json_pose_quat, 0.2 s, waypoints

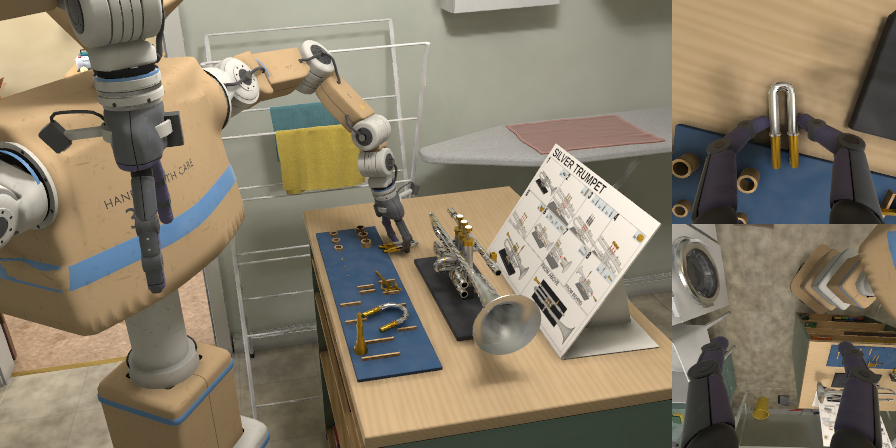R 297 -258 480, 0 0 -100, -57 82 0, 126, tips 0 -74 146, 0 74 147. L 235 627 17, 17 20 -97, 77 -63 0, 33, tips 0 25 146, 0 -25 147. Base. Camera 728 -716 784, -40 80 -44, 91 42 -6
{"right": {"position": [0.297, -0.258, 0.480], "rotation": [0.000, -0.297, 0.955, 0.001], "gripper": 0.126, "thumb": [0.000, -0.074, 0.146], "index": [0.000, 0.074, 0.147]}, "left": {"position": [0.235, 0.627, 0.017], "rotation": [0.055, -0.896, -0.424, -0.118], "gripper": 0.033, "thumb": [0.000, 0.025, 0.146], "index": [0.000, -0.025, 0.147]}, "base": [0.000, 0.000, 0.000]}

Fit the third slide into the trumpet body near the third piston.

{"left": {"position": [0.234, 0.627, 0.016], "rotation": [0.056, -0.896, -0.424, -0.118], "gripper": 0.015, "thumb": [0.000, 0.016, 0.144], "index": [0.000, -0.014, 0.144]}}
